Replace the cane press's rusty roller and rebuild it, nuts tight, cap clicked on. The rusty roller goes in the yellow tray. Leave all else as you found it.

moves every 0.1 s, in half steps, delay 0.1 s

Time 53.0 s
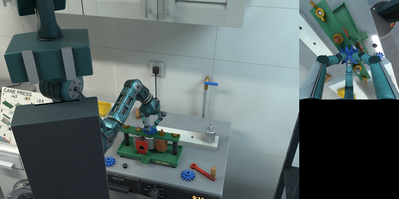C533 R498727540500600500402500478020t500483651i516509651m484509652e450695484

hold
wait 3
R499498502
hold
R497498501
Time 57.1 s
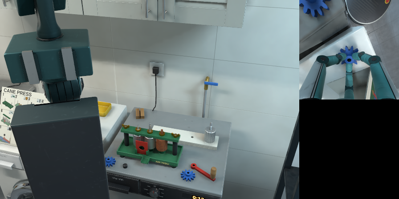C533 R411764539500600500402500478020t500483651i515509651m484509651e421699475

Ri485489491m516487490
Ri485489491m516487490
Ri485489491m516487490
R500502500i485489491m516487490
Ri485489491m516487490
Ri485489491m516487490
Ri485489491m516487490
Rt500507497i492494496m508493496
R500500500t500499500i499500500m501500500
Ri501500500m499500500
R500498500t500499500i501501500m499501500
Rt500498500i502501500m498501500
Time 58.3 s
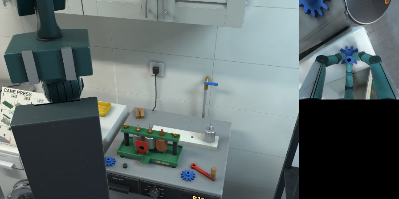C533 R411764539500600500402500478023t500481652i517510652m482510652e421699475

R500498500t500498500i502501500m498501500
R500492500t500491500i508505500m492505500
R500484500t500490500i509505500
R500480500t500491501i508504501
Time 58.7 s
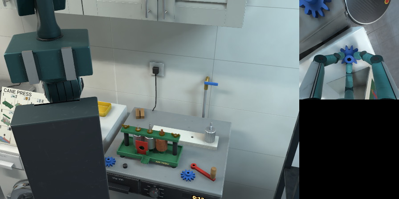C533 R411762539500600501402500478038t500473652i523513652m476514652e421699475

R501480498m496502501
R500486500
R500494500
hold
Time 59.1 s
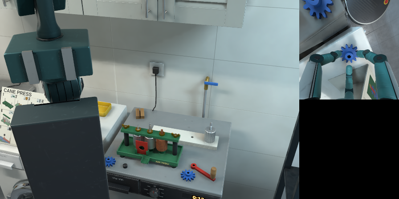C533 R411760538500600500402500478046t500469653i527516653m473516653e422700474

hold
R511474506t500497500i502501500m498501500
R525450513t500492500i507504500m493504500
R545436527t500487500i512507500m489507500
R562436536t500484500i515509500m485508500
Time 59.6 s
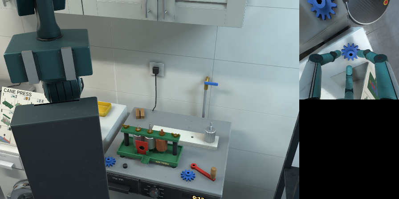C533 R413755540500600501402500478051t500466653i529517653m471517653e422699475

R575438543t500485500i514508500m487508500
R580444546
R583448548
R583448548
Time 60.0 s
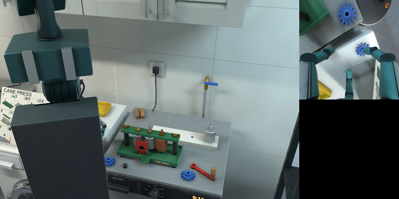C533 R430741549500600500402500478088t500447653i545526653m455526653e426697483

R584448546
R587450541
R592450532
R592450523
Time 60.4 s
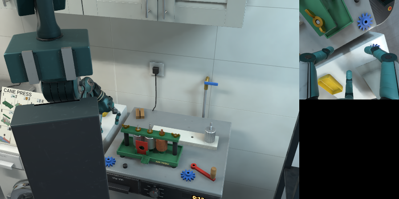C533 R447731558500600500402500478090t500447653i546527653m454526653e432693492

R593452505
R592458491
R574478486
R550494488
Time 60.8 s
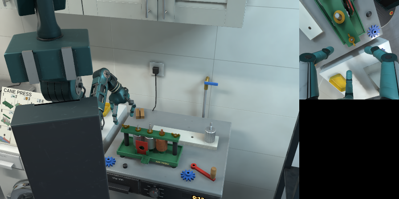C533 R464722559500600500402500478090t500447653i546527653m454526653e438691495

R524504493
R505502498
hold
R497500501
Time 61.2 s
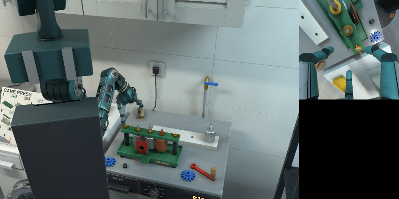C533 R471722557500600500402500478090t500447653i546527653m454526653e441691495

hold
hold
hold
R500520500
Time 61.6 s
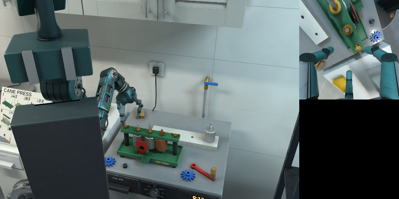C533 R470722557500600500402500478090t500447653i546527653m454526653e441691495

R499538502
R499544502
R500536500
R508522502
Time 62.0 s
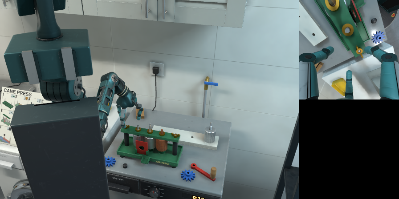C533 R470729558500600500402500478090t500447653i546527653m454526653e440693492

R516508504500500500500
R520500504
R517500502
R513500505
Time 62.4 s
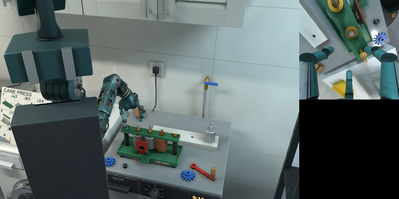C533 R473730558500600500402500478090t500447653i546527653m454526653e441692493

R512500507
R512498507
R510498508
R506498510
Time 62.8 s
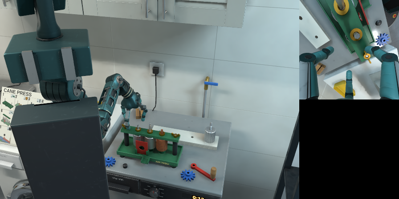C533 R476730559500600500402500478092t500447653i549528653m454526653e443691495

R505500512i497498500
R503500515
R502500517i495497500
R497500519i494497500
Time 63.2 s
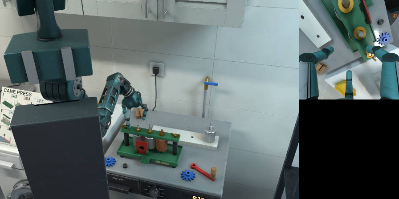C533 R476730562500600500402500478093t500447653i550529653m454526653e443690496

R491500520i493496500
R483500518i493496499
R477500517i493496499
R470500513i494497499
